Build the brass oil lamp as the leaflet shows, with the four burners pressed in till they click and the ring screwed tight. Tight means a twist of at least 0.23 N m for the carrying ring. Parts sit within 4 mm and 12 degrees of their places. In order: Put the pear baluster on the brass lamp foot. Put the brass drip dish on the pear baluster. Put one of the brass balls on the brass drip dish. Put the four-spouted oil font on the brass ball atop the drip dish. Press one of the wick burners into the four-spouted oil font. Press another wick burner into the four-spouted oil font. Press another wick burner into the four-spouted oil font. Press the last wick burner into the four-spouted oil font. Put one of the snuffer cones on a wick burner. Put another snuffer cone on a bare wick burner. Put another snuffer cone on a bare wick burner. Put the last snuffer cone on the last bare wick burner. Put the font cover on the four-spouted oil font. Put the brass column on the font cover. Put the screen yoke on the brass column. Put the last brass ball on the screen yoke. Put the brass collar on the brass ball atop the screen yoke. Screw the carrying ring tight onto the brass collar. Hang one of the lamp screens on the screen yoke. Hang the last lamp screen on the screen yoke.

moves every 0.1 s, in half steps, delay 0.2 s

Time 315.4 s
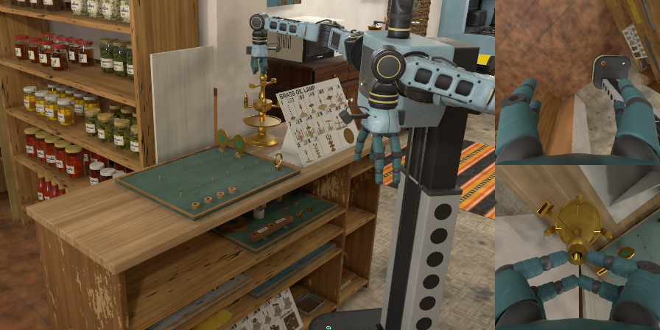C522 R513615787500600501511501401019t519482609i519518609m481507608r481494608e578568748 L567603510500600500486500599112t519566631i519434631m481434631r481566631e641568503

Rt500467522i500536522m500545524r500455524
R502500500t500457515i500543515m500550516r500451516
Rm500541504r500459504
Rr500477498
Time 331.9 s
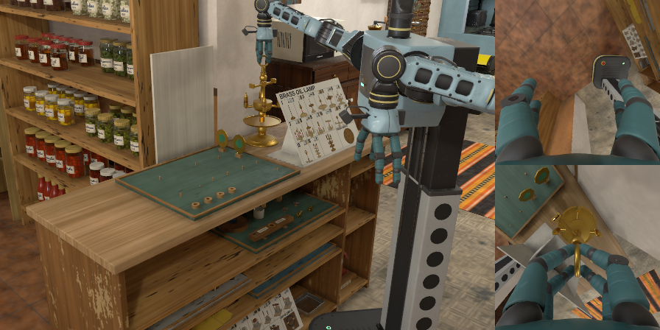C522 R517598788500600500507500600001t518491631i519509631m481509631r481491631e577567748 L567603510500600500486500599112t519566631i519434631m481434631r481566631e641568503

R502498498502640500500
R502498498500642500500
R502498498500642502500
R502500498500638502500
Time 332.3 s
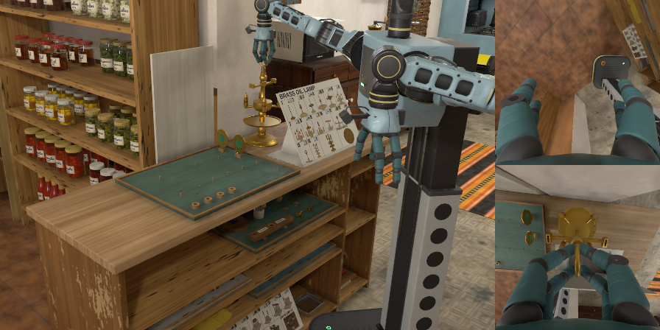C522 R517598788500600500568500574001t518491631i519509631m481509631r481491631e578567748 L567603510500600500486500599112t519566631i519434631m481434631r481566631e641568503

R502498498500620500500
R502498498500598500500
R502498498500562500500
R502498498500532500500
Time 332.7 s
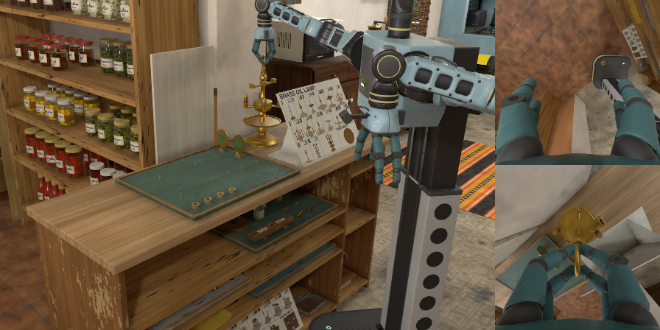C522 R517598788500600500600500500001t518491631i519509631m481509631r481491631e578567748 L567603510500600500486500599112t519566631i519434631m481434631r481566631e641568503

R502498498500512500500
hold
hold
hold
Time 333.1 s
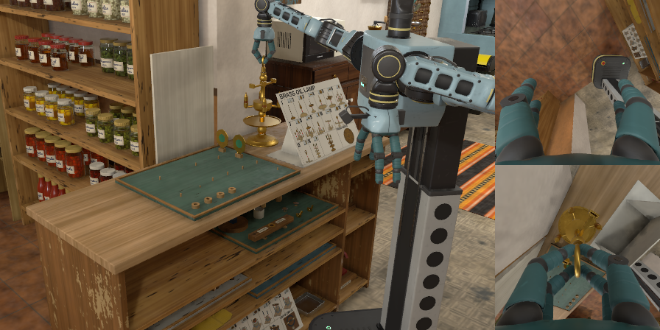C522 R517598788500600500598500480001t518491631i519509631m481509631r481491631e578567748 L567603510500600500486500599112t519566631i519434631m481434631r481566631e641568503

R502500498500496500500t500507497i500489495m500489495r500511495
R502500498500494500500t500499500i500499500m500501500r500501500
R502500498500490500500t500498500i500502500m500502500r500498500
R502500498500486500500t500496500i500504500m500504500r500496500
R502500500500480500500t500490500i500510500m500510500r500490500
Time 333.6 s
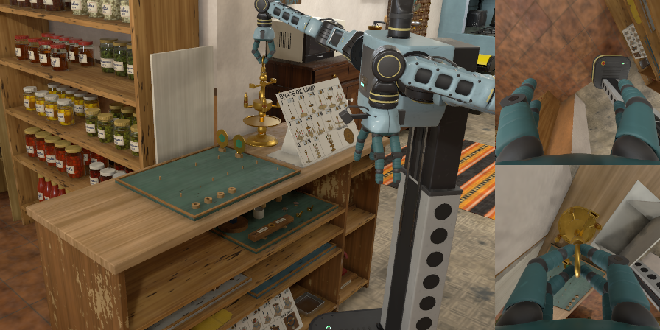C522 R517598788500600500598500481004t518490631i519510631m481510631r481490631e578567748 L567603510500600500486500599112t519566631i519434631m481434631r481566631e641568503

R502500500500474500500t500481500i500522499m500519500r500479499
R504500500500466500500i500517500r500483500
R504498498500454500500i500510500r500490500
R504498498500426500500i500503500
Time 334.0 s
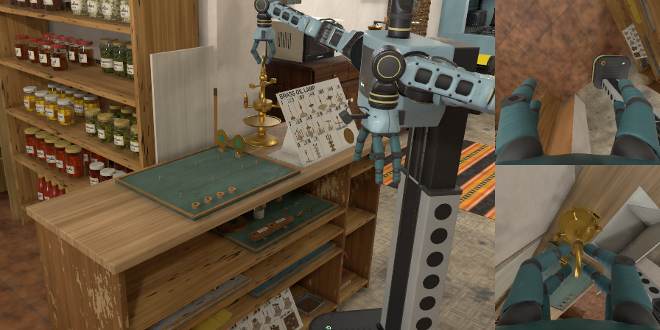C522 R517598788500600500600500492033t518476631i519524631m481523631r481476631e578567748 L567603510500600500486500599112t519566631i519434631m481434631r481566631e641568503

R502498500500398500500
R502498500500378500500
R502498500500370500500
R502498498500366500500
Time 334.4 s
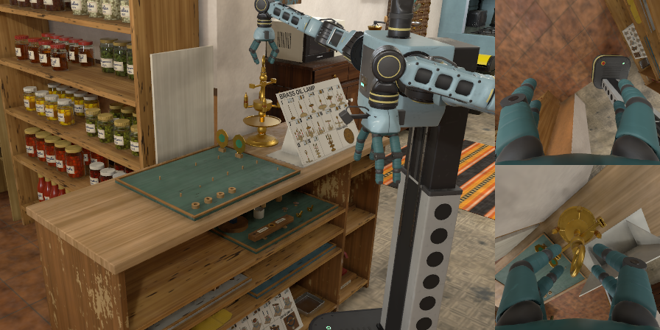C522 R517598788501600500597500526044t518470631i519530631m481530631r481470631e578567748 L567603510500600500486500599112t519566631i519434631m481434631r481566631e641568503

R502498498500364500500
R502500498500364500500
R502500500500364500500
R502500500498364500500
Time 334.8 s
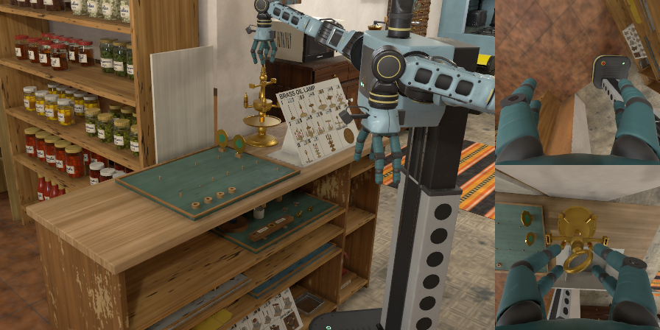C522 R517598788501600500546499589044t518470631i519530631m481530631r481470631e578567748 L567603510500600500486500599112t519566631i519434631m481434631r481566631e641568503

R502498500498364500500
R502498500498364500500
R502498500500364500500
R502498498500364500500
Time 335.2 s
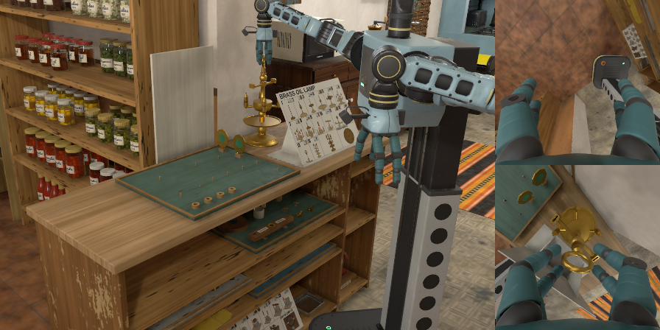C522 R517598788500600500473500596044t518470631i519530631m481530631r481470631e578567748 L567603510500600500486500599112t519566631i519434631m481434631r481566631e641568503

R502498498500368500500
R504498498500384500500
R504498500500406500500
R502498500500438500500
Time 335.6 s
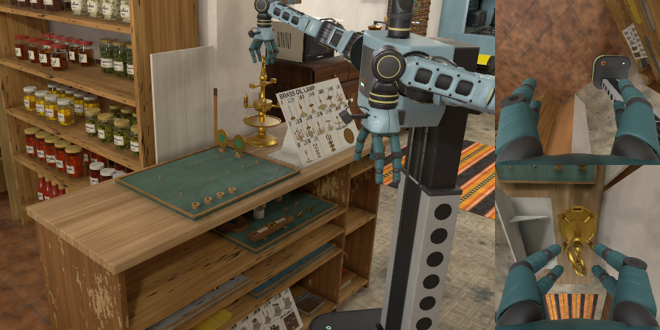C522 R517598788500600500415500553044t518470631i519530631m481530631r481470631e578567748 L567603510500600500486500599112t519566631i519434631m481434631r481566631e641568503

hold
hold
hold
hold
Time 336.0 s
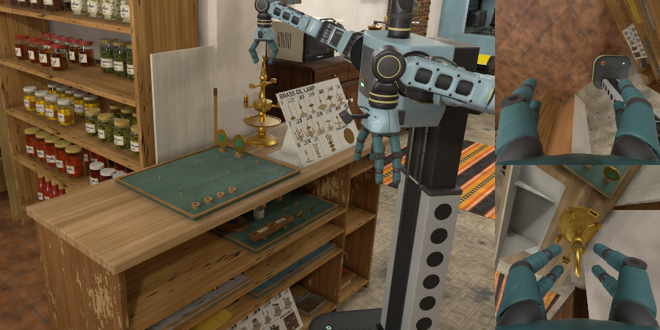C522 R517598788500600500402500521044t518470631i519530631m481530631r481470631e578567748 L567603510500600500486500599112t519566631i519434631m481434631r481566631e641568503

hold
Rt500505500i500495500m500495500r500505500
R504500498500502500500
Rt500505500i500495500m500495500r500505500
R504500500500504500500t500505500i500494500m500495500r500505500
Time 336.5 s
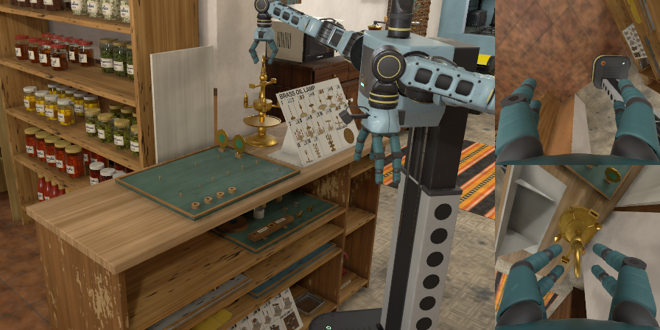C522 R517598788500600500402500520040t518472631i519528631m481528631r481472631e578567748 L567603510500600500486500599112t519566631i519434631m481434631r481566631e641568503

R502498500t500505500i500494500m500495500r500506500
R502498500500504500500t500505500i500494500m500495500r500506500
Rt500505500i500494500m500495500r500506500
R502498498500504500500t500505500i500494500m500495500r500506500
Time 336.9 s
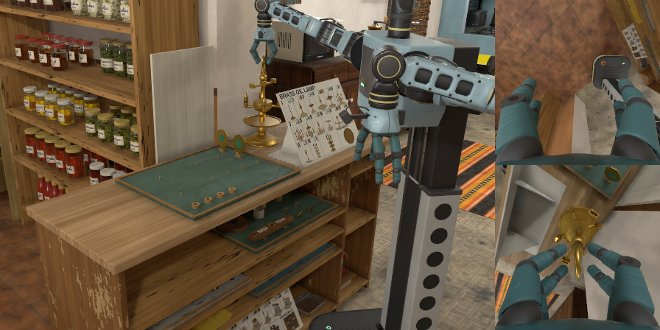C522 R517598788500600500402500522027t518478631i519522631m481522631r481478631e578567748 L567603510500600500486500599112t519566631i519434631m481434631r481566631e641568503

R502498498500508500500t500505500i500494500m500495500r500506500
R502498498500514500500t500505500i500494500m500495500r500506500
R502500500500524500500t500505500i500494500m500495500r500506500
R502500500500538500500t500505500i500494500m500495500r500506500
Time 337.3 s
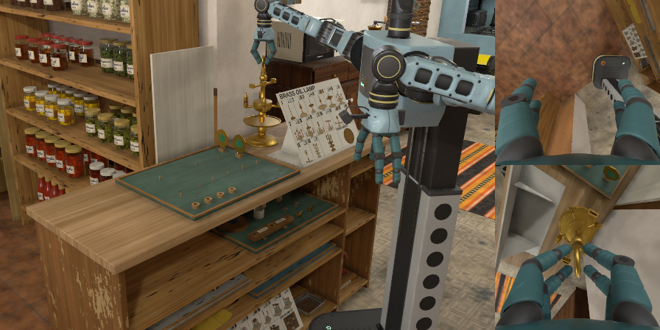C522 R517598788500600500403500526012t518485631i519514631m481516631r481486631e578567748 L567603510500600500486500599112t519566631i519434631m481434631r481566631e641568503

R502500500500570500500t500505500i500494500m500495500r500506500
R502500500500602500500t500499500i500494500m500500499r500506500
R502500500500626500500t500503499i500495498m500495498r500504498
R502500500500636500500t500509496i500488494m500486494r500511494
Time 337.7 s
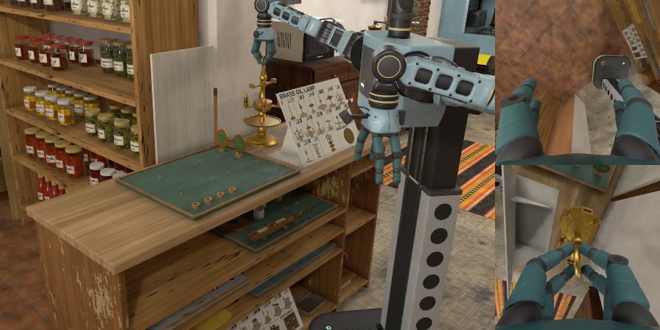C522 R517598788501600500417501555005t518488632i519509632m481513632r481492632e578567748 L567603510500600500486500599112t519566631i519434631m481434631r481566631e641568503

R502500500500638500500t500516493i500482489m500477490r500517490
R502500500502640500500t500517492i500480488m500477488r500519489
R504498498502640500500t500516493m500478489
R504498500502640500500
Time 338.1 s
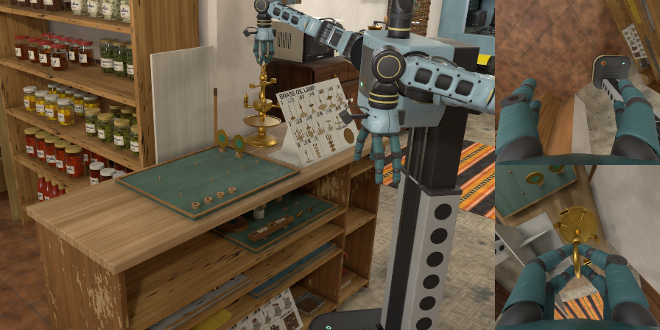C522 R517598788501600499477501597002t518489631i519507631m481512631r481494631e578567748 L567603510500600500486500599112t519566631i519434631m481434631r481566631e641568503

R504498500500640500500t501515493i500479488
R504498500500640500500
R504498498500640500500
R504498498500640500500
